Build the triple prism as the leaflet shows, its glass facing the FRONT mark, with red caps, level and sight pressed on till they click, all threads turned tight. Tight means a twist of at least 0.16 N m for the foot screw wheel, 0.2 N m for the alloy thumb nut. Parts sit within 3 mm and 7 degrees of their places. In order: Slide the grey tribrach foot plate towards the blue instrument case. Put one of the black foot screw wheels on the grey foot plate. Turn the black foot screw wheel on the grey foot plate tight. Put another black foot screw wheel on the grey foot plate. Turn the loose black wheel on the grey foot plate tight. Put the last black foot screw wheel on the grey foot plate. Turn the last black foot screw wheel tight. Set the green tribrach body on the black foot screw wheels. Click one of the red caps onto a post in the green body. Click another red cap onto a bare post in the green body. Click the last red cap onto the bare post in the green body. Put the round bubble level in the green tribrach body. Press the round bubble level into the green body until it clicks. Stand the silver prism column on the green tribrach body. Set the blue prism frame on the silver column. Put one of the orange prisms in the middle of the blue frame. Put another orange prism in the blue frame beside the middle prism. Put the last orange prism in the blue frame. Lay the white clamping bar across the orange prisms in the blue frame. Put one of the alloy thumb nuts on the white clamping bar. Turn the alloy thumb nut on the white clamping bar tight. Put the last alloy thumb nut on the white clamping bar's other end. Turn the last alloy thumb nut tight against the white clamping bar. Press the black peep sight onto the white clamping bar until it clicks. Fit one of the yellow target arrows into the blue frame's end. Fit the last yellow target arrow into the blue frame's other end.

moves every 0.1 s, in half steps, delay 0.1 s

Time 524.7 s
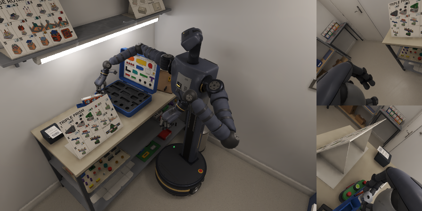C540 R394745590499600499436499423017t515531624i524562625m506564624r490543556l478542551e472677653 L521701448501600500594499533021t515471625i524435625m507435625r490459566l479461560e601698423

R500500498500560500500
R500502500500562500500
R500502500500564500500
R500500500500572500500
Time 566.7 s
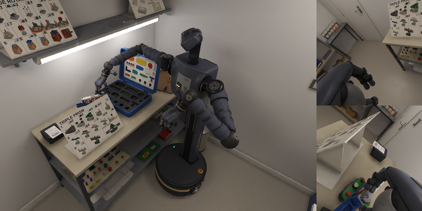C540 R394746589500600500437500423028t515525624i524568626m507569625r490540566l479539560e471677652 L521701449501600500594499533021t515471625i524435625m507435625r490459566l479461560e601698423

Rt500503500i500494500m500495500r500501500l501500500
Ri500496500m500496500r500500501
Rt499494501i500502500m500497501l500500501
Rt500506499i499497499m500498499
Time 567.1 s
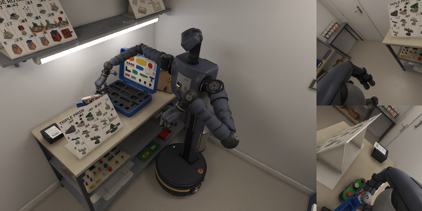C540 R394746589500600500437500422023t515527624i524565625m506565625r490540566l479539560e471677652 L521701448500600500594499533021t515471625i524435625m507435625r490459566l479461560e601698423

Rt502520494i498489497m499492497r500500497l500500498
Rt503531488i498483495m499487494
Rt503525491i498486496m499488495
Rt503523492i498486496r500500497l501501497
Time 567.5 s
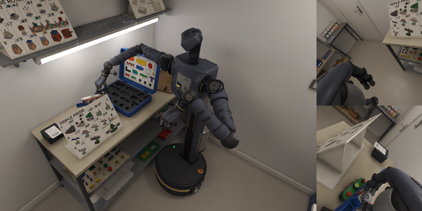C540 R394746589500600500437500422017t515531623i524563625m505563624r490540563l479539558e471677652 L521701448500600500594499533021t515471625i524435625m507435625r490459566l479461560e601698423

Rt503521493i498487496m500489496
R500500500500508500500t503519493i498488496m500491496r500500497
R500500500500526500500t502517495i499490497m500492497r500500497l500500498
R502500500500542500500t502515495i499491497m500493497l500500498
R502500500500554500500t502514496i499492498m500494498r500501497l500500498
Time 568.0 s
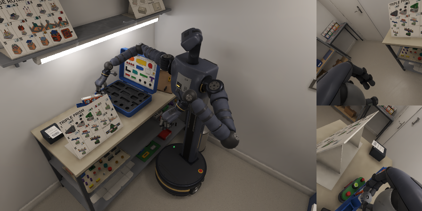C540 R394746589500600500428500431017t514531624i524563625m505563624r490540560l479540554e472677653 L521701448501600500594499533021t515471625i524435625m507435625r490459566l479461560e601698423

R502500500500562500500t502513496i498493498m500495498l500501498
R502500498500568500500t503512497l500501498
R500500498500576500500r499501498
R500500498500584500500l500501499
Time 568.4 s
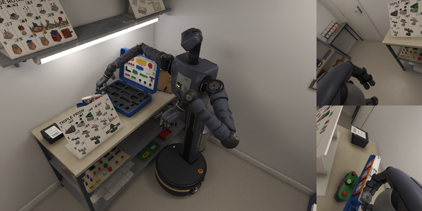C540 R395746589500600500405500470018t513530624i524563625m506563625r490541557l479541552e471677652 L521701449501600500594499533021t515471625i524435625m507435625r490459566l479461560e601698423

R500500500500590502500t505515495i499492497m500493497r500501499
R500498498502592502500t506517495i499491497m500492497r500502499e449492449 Le502500500
R500498498502594500500i498491497
R496496498500596500500t508519494i498491497m500491497
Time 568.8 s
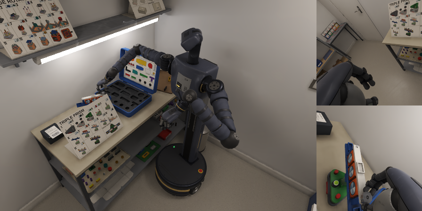C540 R395746588499600500406499533018t512530624i524562625m506563625r490543556l478542551e461676643 L521701449500600500594499533021t515471625i524435625m507435625r490459566l479461560e601698423

R500502498500590498500t508518494i497489496m500493497
R500502500500578498500i498490497
R500500500502556498500t509517495
R502500502502528500500
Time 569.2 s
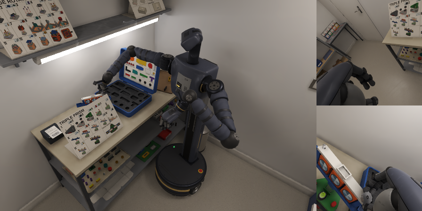C540 R394746588499600500438500578017t511531623i524561625m506564625r490543556l478542551e454676633 L521701448501600500594499533021t515471625i524435625m507435625r490459566l479461560e601698423

R502500502t511517494m500490496
Rt511516495i498493498m500491497
Rt512516495
R500500500500506498500t512515496e495492492
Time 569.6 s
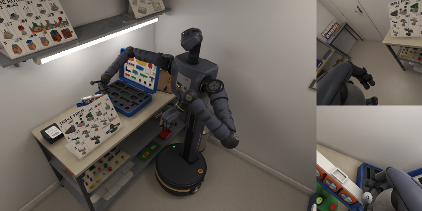C540 R394746588499600500447499585017t511531623i525561625m507564625r490543556l478542551e452676630 L521701448501600500594499533021t515471625i524435625m507435625r490459566l479461560e601698423

R498500500500518498500 Le498504500
R496500500500522500500
Rt511515496m499492497
Ri498494498
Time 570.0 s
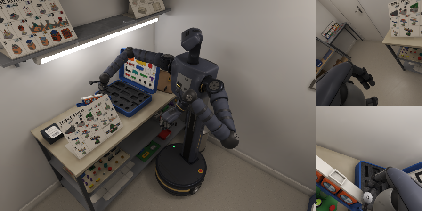C540 R394746588500600501456499590017t515530624i524560625m507564625r490543556l478542551e451676627 L521701448500600500594499533021t515471625i524435625m507435625r490459566l479461560e600699423

Rt504512496i498496498
Rt501511497
R500500500500506500500e495494492
R498498498500518500500t501513496m500491497e493496487
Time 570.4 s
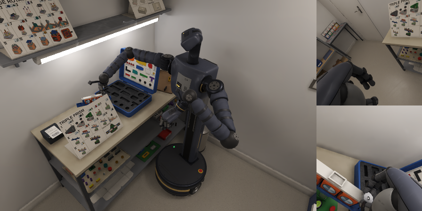C540 R394746588500600501457499590015t519531624i523560624m506564625r490543556l478542551e451675627 L521701449500600500594499533021t515471625i524435625m507435625r490459566l479461560e601699423

R496498498500522500500
hold
hold
R502500502
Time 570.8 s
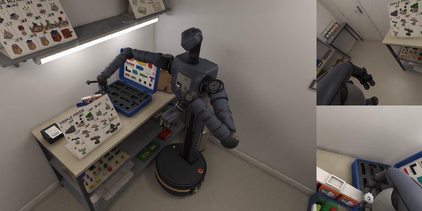C540 R393746588500600501467499594016t518531624i523559624m506564625r490543556l478542551e449675624 L521701448501600500594499533021t515471625i524435625m507435625r490459566l479461560e601699423

Rt501513496m500490496
Rt501507498i500498500m500495498
Rt500501500i500499500m500499500
Rt500499500i500501500m500501500
Rt500498500i500503500m500503500
Rt501497500i500504500m500504500
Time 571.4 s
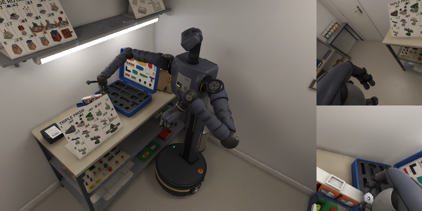C540 R393746588500600501467499594018t517530624i523560624m506565626r490543556l478542551e450675624 L521701448500600500594499533021t515471625i524435625m507435625r490459566l479461560e601699423

Rt500493500i500509500m500507500r500499502l500499501
Rt499493500i500510501m500505500r500498504l501498503
Rt498495500r500497505l501497504
Rr500499506l501499505
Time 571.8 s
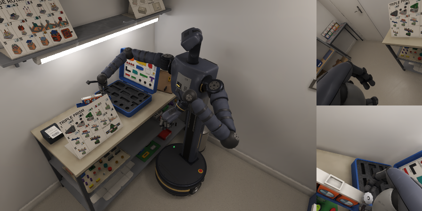C540 R393746588500600501467499594033t517523624i523570625m506572625r490542558l478540553e450675624 L521701449500600500594499533021t515471625i524435625m507435625r490459566l479461560e601699423

hold
Rr500500504l500500502
Rl500500502
Rr500500502
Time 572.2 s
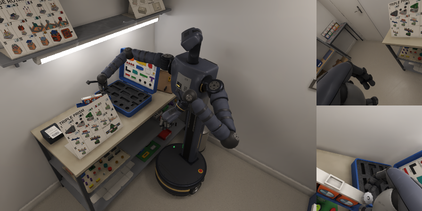C540 R393746588500600501467499594036t516522624i523572625m507572625r490540565l479539558e450675624 L521701449500600500594499533021t515471625i524435625m507435625r490459566l479461560e601699423

Rt499500500l500500502
Rr500500501
R502500500
R506500499
R508500499500486500500
R504500500500456500500
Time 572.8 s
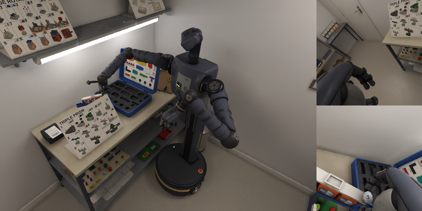C540 R394746588500600501463499593036t515521624i523572625m507572625r490540566l478539559e450675626 L521701448501600500594499533021t515471625i524435625m507435625r490459566l479461560e601699423

R502500502498424500500t500507500i500495500m500492500
R502498504498402500500t500510500m500489500
R502498504500398500500t500505500i500495500m500494500
R500498502500406500500t500504500i500495500
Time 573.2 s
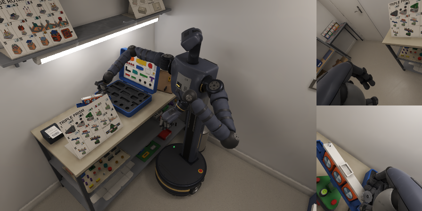C540 R394746588500600500420500560023t515528624i523568625m507565626r490540566l478539559e456676636 L521701448501600500594499533021t515471625i524435625m507435625r490459566l479461560e601699423

R500498500500430502500t500499500i500495500
R500500498498464502500t501510497i500495498m500493497r500500499l501500499
R500500498t502522492i499490496m499487495r500500497l501500497
Rt502525491i498489496m499487495
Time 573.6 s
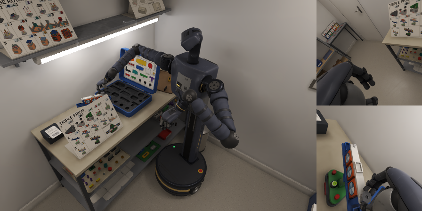C540 R394746588500600500403500522019t515530624i524565625m507563625r490540565l479539559e465676646 L521701449501600500594499533021t515471625i524435625m507435625r490459566l479461560e601699423

R500500500500518500500t502519494i498491498m499491497r500500497
R500500500500554500500r500500497l501500498
R500500498500582500500t503517495l501500498e450490441 Le498500500
R498500498500594500500t505519494i499491497m500490496r500500497l500500498
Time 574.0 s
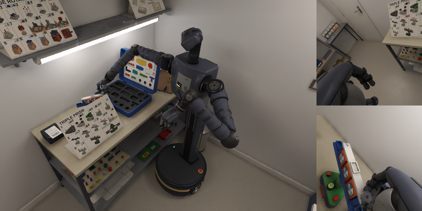C540 R395746588500600500415500553017t511531623i523564625m506563625r490540561l479539555e459676640 L521700449500600500594500533021t515471625i524435625m507435625r490459566l479461560e601699423

R498498498500578500500t507519494r500500497l500500498
R500500500502542500500
Rt512516495i498493498r500501497l500501498
Rt514515496i498494498m499492497
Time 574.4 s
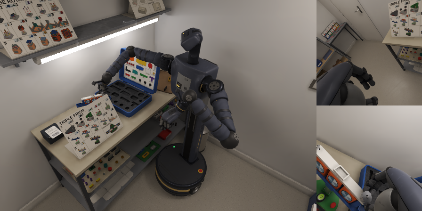C540 R394746588499600500439499579015t507532623i524563625m506562625r490540558l479539553e454675632 L521701448501600500594499533021t515471625i524435625m507435625r490459566l479461560e600699423

Rt515514496i498495498
R500500500500502500500t515513496m500493497r499501499l500501499
R498500498500514500500t511511497i498492498m500498499
R496502498500528498500t508511497i498488497m500502501r499501499l500501499
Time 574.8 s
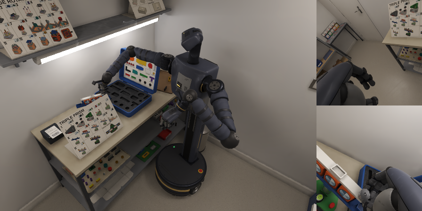C540 R395745589499600500440499580012t514534623i524567625m506556622r490541557l478541552e454675632 L521700449500600500594500533021t515471625i524435625m507435625r490459566l479461560e600699423

R496504498500524498500t507512496i497486496m500501501r500502499l500501499
Rt508511496i498488496m500498499
Rt509511497
hold
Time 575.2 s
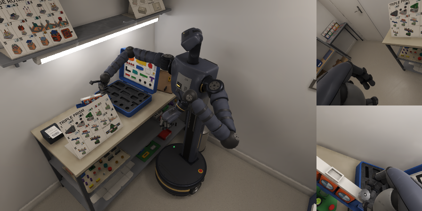C540 R394745588500600501451499587012t513534623i524566625m506556623r490543556l478542551e452675629 L521701448500600500594500533021t515471625i524435625m507435625r490459566l479461560e601699423

Rt508509498i498491498m500499500
Rt503504499i499497499m500500501
Rt500499500i500501500m500501500
Rt500498500i500502500m500503500
Rt501497500i500503500m500504500
Rt501496500i500504500m500505500
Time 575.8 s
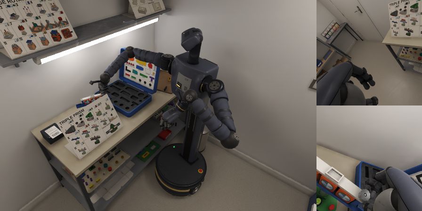C540 R394746588500600500451500587016t512532623i525568625m506557623r490543556l478542551e452675629 L521701449500600500594499533021t515471625i524435625m507435625r490459566l479461560e601699423

Rt502491501i500506500m500513502r500499502l500499501
Rt502492501i499503500m501515502r500498506l501498505
Rm501511502r500498504l500498504
Rt501497501m500504501r500498507l501499506
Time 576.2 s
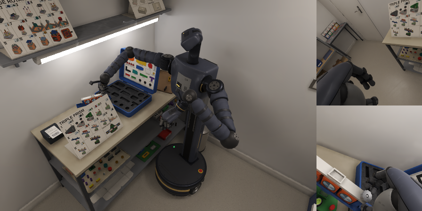C540 R394746588500600500451500587032t514524624i524573625m506569624r490542558l478541552e452675629 L521701448501600500594499533021t515471625i524435625m507435625r490459566l479461560e601699423

hold
Rm500499500r500499505l501499504
Rr500500502l500500502
Rl500500501
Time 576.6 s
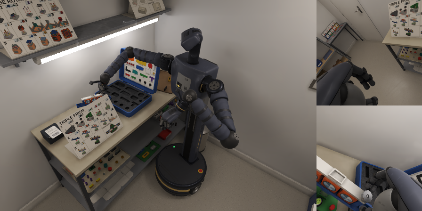C540 R394746588500600500451500587036t514521625i524573625m506573625r490540566l479539559e452675629 L521701448500600500594499533021t515471625i524435625m507435625r490459566l479461560e601699423

hold
R500500500500496500500
R500500502500460500500
R500500504500416500500
R503498506498394500500
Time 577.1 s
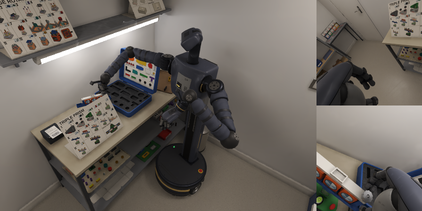C540 R394746588500600501435500576036t514521625i524573625m506573625r490540566l479539559e456676636 L521701448501600500594499533021t515471625i524435625m507435625r490459566l479461560e600699423

R503498506498394500500t501504500i500497500m500497500
R502498504500428502500t501513500i500489500m500488500
Ri500489500m500488500
Rt500502499i500494500m500495500
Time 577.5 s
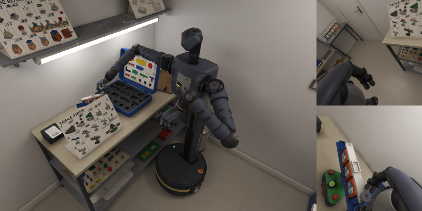C540 R394746589500600501403499524023t515528625i524567626m506566626r490540566l479539559e465677647 L521700449500600500594500533021t515471625i524435625m507435625r490459566l479461560e601699423

Rt501509496i499497498m500499498r500500499
Rt503525490i498490496m499493495r500500497l500500498
Rt505538482i498484493m499486492l501500497
Rt505537482i498480493m499484492r500500497
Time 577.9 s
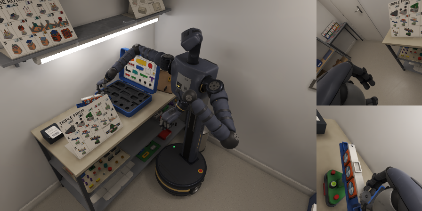C540 R394746589499600500403499524017t515532623i523566625m506563624r490540564l478539558e465677647 L521701448501600500594499533021t515471625i524435625m507435625r490459566l479461560e601699423

Rt505536482i497478492m499483492r500500497l501501498
Rt504532485i497480493m499485493l501500498
Rt505536482i496478492m500484493r500500497l500500498
Rt504532485i497479493m501488495l500500498
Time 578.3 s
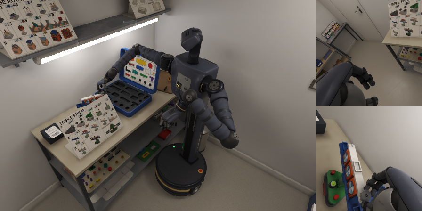C540 R394746589499600500403499524014t515534623i524566625m504559623r490540561l479540555e465677647 L521701448500600500594499533021t515471625i524435625m507435625r490459566l479461560e600699423

R500502500500502498500t505536482i496477491m501488494r500501497l500500498
R500502498500530498500t504535482l500501498
R500502496500564500500t503534483i496477491m500488494r500501498l500501498e459490454 Le500498500
R497502494500582500500t504532484i497478492m500488494
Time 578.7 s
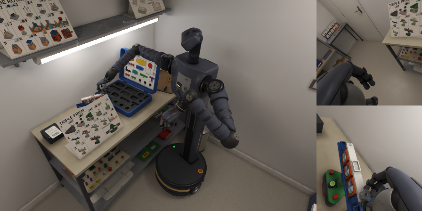C540 R395746589500600500408500539014t515534623i524566625m506560623r490541558l479540553e461676642 L521700449500600500594500533021t515471625i524435625m507435625r490459566l479461560e601699423

R495500492500582500500i497480493r499501499l500501499
R498500496500554500500t510531486i497482493l500501499
R500500500500522500500t513529487i496484494r499501499
Rt515528488i496485494r500501499
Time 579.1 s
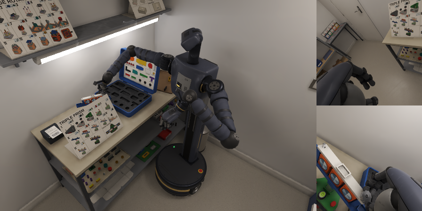C540 R394746588499600501435499576013t506535622i525563625m506562624r490542557l478542551e454675633 L521701448500600500594499533021t515471625i524435625m507435625r490459566l479461560e601699423

Rt516527488m499487494r500502499
R500500500t517527488
R500500500500506500500
R500500500500518500500t518527488
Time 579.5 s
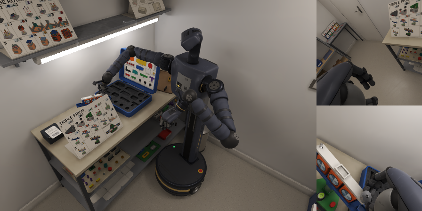C540 R394746588500600500435499576013t507534622i524563625m506562624r490543556l478542551e454675633 L521701449500600500594499533021t515471625i524435625m507435625r490459566l479461560e601699423

R498500502500524500500t519527488
R498500502500518500500
hold
R500500500t520528488m499488495
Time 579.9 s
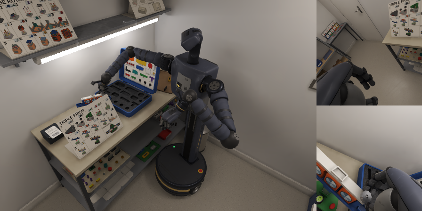C540 R394746588499600500445499583013t508534622i524563625m506561624r490543556l478542551e453675631 L521701448500600500594499533021t515471625i524435625m507435625r490459566l479461560e601698423

hold
R500500500500506498500t521528487i496484494
R498500502500520500500
R498500500500526500500t520528487i496482493m501491496
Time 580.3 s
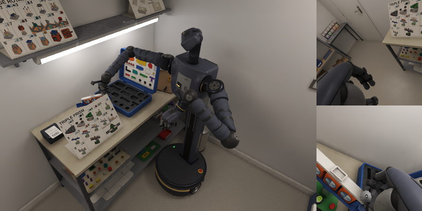C540 R395745589500600500447499585009t513536622i524566625m505554621r490543556l478542551e452675630 L521701449500600500594500533021t515471625i524435625m507435625r490459566l479461560e601698423

R498506498t512522490i497478492
Rt504513495i499479492m500498500
Rt494511496i500492498
Rt494510496m500499500
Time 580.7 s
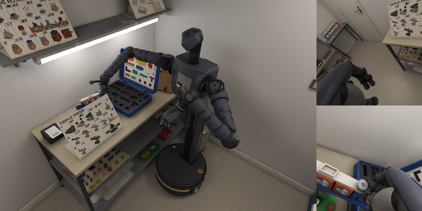C540 R395745589500600501456499590000t525551617i521555622m506550619r490543556l478542551e452675628 L521701448500600500594500533021t515471625i524435625m507435625r490459566l479461560e601699423

R494504497t494508497i500493498m500500501
Rt495505498i500493498m500501502
R496504498t495500501i501495499m500503503
R500504498t494483506i501502501m501510505r500499502l501499502
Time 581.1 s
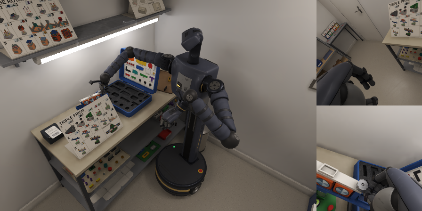C540 R395745589500600501456499590000t521552618i522557624m505549620r490543556l478542551e451675628 L521700449500600500594500533021t515471625i524435625m507435625r490459566l479461560e601699423

R504504498i501502501r500497507l501498506
R506504497i502502501
R508502497
R512502499i502502501r500500502l500500502
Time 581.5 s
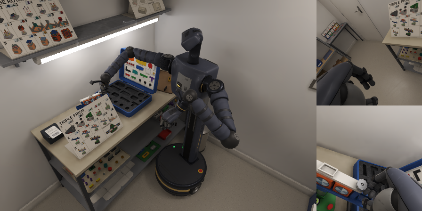C540 R396746589500600501456499590007t516536624i523558625m506559625r490541561l479540556e452675629 L521701449500600500594500533021t515471625i524435625m507435625r490459566l479461560e601699423

R512500499r500500502l500500502
R512500499r500500502
R512496499r500500502
R510486499r500500502l500500501
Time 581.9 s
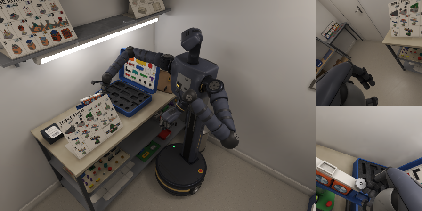C540 R399746589500600501455499589010t515535624i525560626m506559625r490540564l478540558e453675631 L521701448501600500594499533021t515471625i524435625m507435625r490459566l479461560e601699423

R504476500i499500500
R500472500i499499499
R496470500t500493500i499506499m500507500
R492470499t500487500i500512499m500512500l501499500e500488498
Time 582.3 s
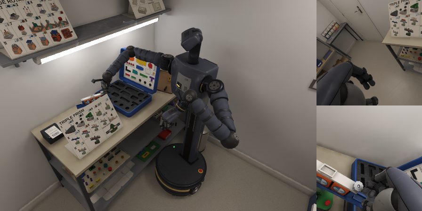C540 R400741589500600500455499589010t515535624i524559625m506559625r490540566l478540559e453674632 L521701448500600500594499533021t515471625i524435625m507435625r490459566l479461560e601698423

R490474499i500511500m500511500e500486498
R494484501
hold
R500500500
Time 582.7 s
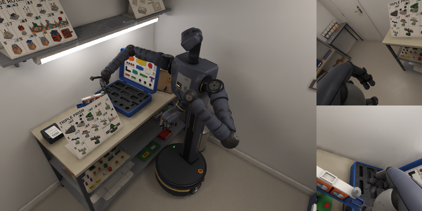C540 R398736589500600501455499589034t515522624i524571625m506571625r490540566l479539559e453673632 L521701448501600500594499533021t515471625i524435625m507435625r490459566l479461560e601698423

hold
hold
R487490487492502497500t500498500i500503500m500503500
R471482475481502494500
R462482462471502489500
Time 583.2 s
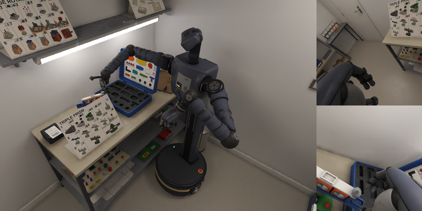C540 R396735587501600496456504590036t515521624i524572625m506573625r490540566l479539559e453672630 L521701449500600500594499533021t515471625i524435625m507435625r490459566l479461560e601698423

R459488452460498486500
R456496446444494487500
R458502446435492490500
R464504459438492498500
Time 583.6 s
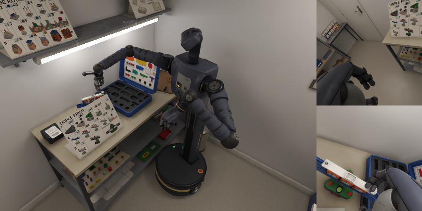C540 R388733575511592464456537582039t515520624i524574625m506574625r490540566l479539559e452673628 L521701448500600500594499533021t515471625i524435625m507435625r490459566l479461560e601698423

R467502475446492505500
R475500492457492510500
R483498508465492514500
R488498525472488521500
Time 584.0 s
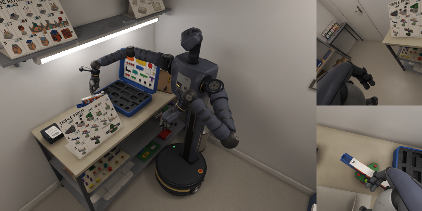C540 R381733569512574434450562560039t515520624i524574625m506574625r490540566l479539559e455676634 L521701449500600500594499533021t515471625i524435625m507435625r490459566l479461560e601698423

R496498541479486528500
R509498551487482531500
R524496558495478531500
R538494558503476532500
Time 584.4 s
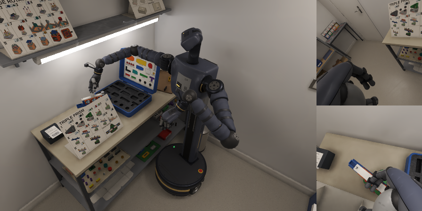C540 R381732577507567426431557545039t515520624i524574625m506574625r490540566l479539559e465676647 L521701449501600500594499533021t515471625i524435625m507435625r490459566l479461560e601698423

R548494555509476531500
R555488551513476529500e570498557
R559484548517474526500e573504551 Le498502500
R559476544521476524500
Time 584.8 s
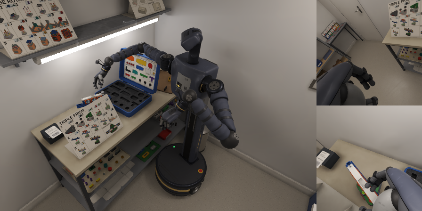C540 R392730589504573432413536534039t515520624i524574625m506574625r490540566l479539559e481676659 L521701449501600500594499533021t515471625i524435625m507435625r490459566l479461560e600699423

R554470541522478522500
R550468537524482520500
R544464534524484518500
R537460528523486514500
